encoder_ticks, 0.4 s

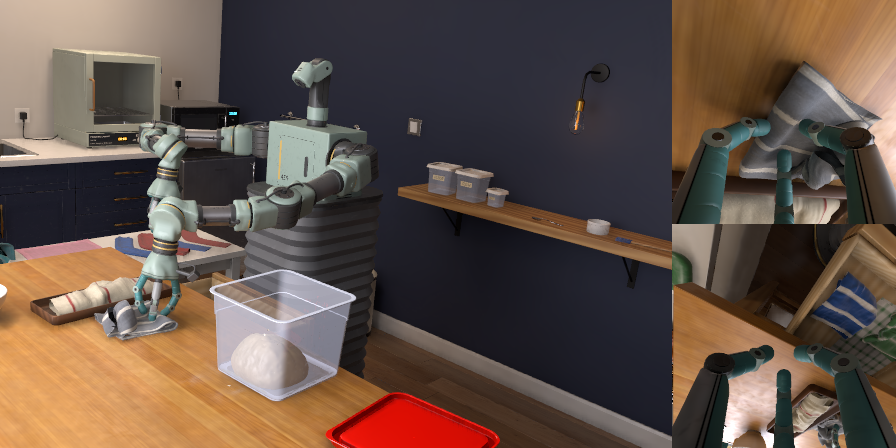R joints 87 46 -88 121 -135 107 132, 464 -195 1008, 17 1 -99, 1 100 1, 27, tips 0 -22 147, 19 11 146, -18 10 146. L joints 76 13 -72 41 96 -96 -71, 700 172 922, 16 -2 -99, 59 81 8, 38, tips 0 28 146, 23 -13 146, -23 -13 146. Torso joints 425. Base. Camera 1530 1517 1579, -71 -66 -25, -70 71 9
3040,2567,1052,3423,509,3267,3546,27,0,-22,147,19,11,146,-18,10,146,2915,2199,1229,2516,3141,951,1240,38,0,28,146,23,-13,146,-23,-13,146,425,0,0,2048

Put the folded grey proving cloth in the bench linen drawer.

3040,2567,1052,3423,509,3267,3546,26,0,-21,147,19,11,146,-18,10,146,2911,2208,1228,2535,3140,952,1250,29,0,24,146,18,-10,145,-18,-11,145,425,0,0,2048
